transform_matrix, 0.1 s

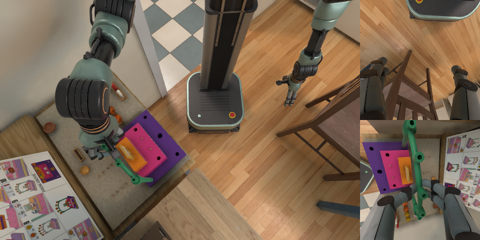R 512 -408 1073, 20 -22 -95, 62 -72 30, 6, tips 0 -13 145, 12 11 146, -12 11 145. L 144 333 624, -4 12 -99, -100 1 4, 126, tips 0 75 145, 12 -74 147, -12 -74 147. Base. Camera 600 -170 1592, -30 -6 -95, 0 100 -7
right matrix: 0.757 0.622 0.202 0.512 0.654 -0.723 -0.224 -0.408 0.007 0.302 -0.953 1.073; gripper: 0.006; thumb: 0.000 -0.013 0.145; index: 0.012 0.011 0.146; middle: -0.012 0.011 0.145
left matrix: -0.014 -0.999 -0.035 0.144 -0.992 0.009 0.124 0.333 -0.123 0.037 -0.992 0.624; gripper: 0.126; thumb: 0.000 0.075 0.145; index: 0.012 -0.074 0.147; middle: -0.012 -0.074 0.147
base: 0.000 0.000 0.000

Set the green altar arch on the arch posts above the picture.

right matrix: 0.757 0.621 0.203 0.512 0.654 -0.723 -0.223 -0.408 0.008 0.302 -0.953 1.069; gripper: 0.000; thumb: 0.000 -0.001 0.139; index: 0.012 0.001 0.142; middle: -0.012 0.000 0.141
left matrix: -0.014 -0.999 -0.036 0.144 -0.992 0.009 0.124 0.333 -0.124 0.037 -0.992 0.624
